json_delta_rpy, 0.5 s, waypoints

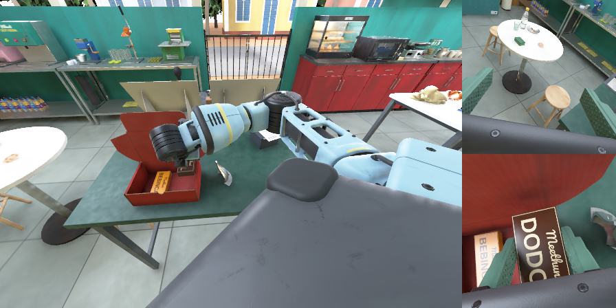R 541 -232 989, 46 -36 -81, -62 -78 0, 54. L 453 448 1301, 94 3 -34, 8 -99 13, 110. Base. Head -45 43. Camera 137 -59 1387, 52 -52 -68, -70 -71 0

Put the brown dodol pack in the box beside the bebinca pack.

{"right": {"position": {"x": 48.8, "y": 35.6, "z": -22.0}, "rotation": {"roll": -2.2, "pitch": -3.2, "yaw": -1.7}, "grip": 0.39}, "left": {"position": {"x": -0.2, "y": -0.1, "z": -0.4}, "rotation": {"roll": 0.0, "pitch": 0.0, "yaw": -0.1}}, "head": {"pan": 0.1, "tilt": 0.0}}
